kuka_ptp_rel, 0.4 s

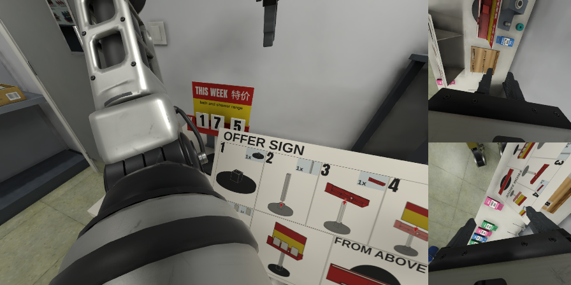R joints 137 6 -106 71 -43 97 -118, 404 10 354, 0 0 -100, 0 100 0, 110. L joints 11 134 12 85 127 -100 -37, 338 448 430, 24 11 -97, 62 75 23, 30. Torso joints 344. Base. Head 71 36. Camera 70 83 433, 27 77 -58, 94 -33 0

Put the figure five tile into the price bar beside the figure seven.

L: PTP_REL {A1 -1.22, A2 0.69, A3 0.59, A4 -1.41, A5 -0.06, A6 0.03, A7 -0.52}
